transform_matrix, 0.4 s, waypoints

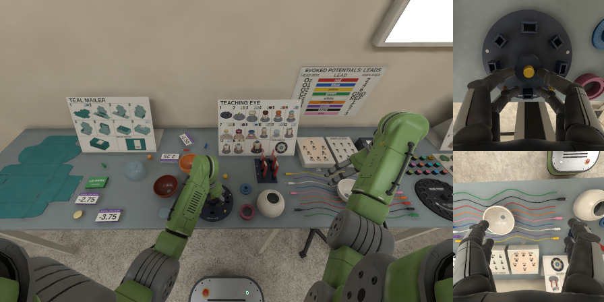R 451 -452 219, 0 0 -100, 0 100 0, 126, tips 18 -74 147, 18 74 147, -18 74 147, -18 -74 147. L 441 60 54, 0 -4 -100, 0 -100 4, 36, tips 19 21 147, 18 -30 147, -18 -22 147, -18 22 147. Base. Head 0 50. Camera 110 -1 785, 64 0 -77, 0 -100 0
right matrix: -1.000 0.001 0.000 0.451 0.001 1.000 -0.002 -0.452 0.000 -0.002 -1.000 0.219; gripper: 0.126; thumb: 0.018 -0.074 0.147; index: 0.018 0.074 0.147; middle: -0.018 0.074 0.147; ring: -0.018 -0.074 0.147
left matrix: 1.000 0.001 -0.002 0.441 0.001 -0.999 -0.036 0.060 -0.002 0.036 -0.999 0.054; gripper: 0.036; thumb: 0.019 0.021 0.147; index: 0.018 -0.030 0.147; middle: -0.018 -0.022 0.147; ring: -0.018 0.022 0.147
base: 0.000 0.000 0.000
head: 0.001 0.873

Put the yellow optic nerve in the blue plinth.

right matrix: -1.000 0.001 0.000 0.451 0.001 1.000 -0.002 -0.453 0.000 -0.002 -1.000 0.219
left matrix: 1.000 0.001 -0.002 0.441 0.001 -0.999 -0.036 0.059 -0.002 0.036 -0.999 0.056; gripper: 0.027; index: 0.018 -0.021 0.147
head: -0.002 0.873
